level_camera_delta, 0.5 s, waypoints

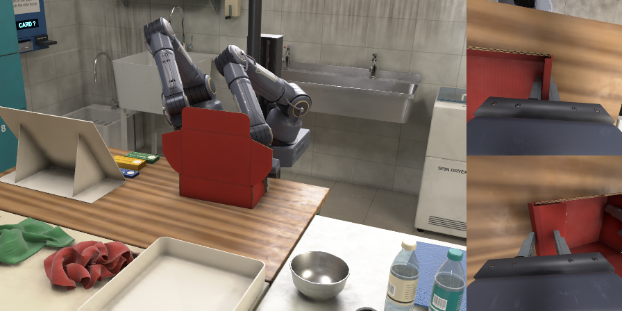R -118 677 1637, 28 96 -6, 90 -29 -34, 38. L 115 729 1574, 12 94 32, 94 0 -35, 9. Base. Camera 751, 1 36 93, 100 -2 0

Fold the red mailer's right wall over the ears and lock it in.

R508530513531496518497 L500504502504499499499 B500500500
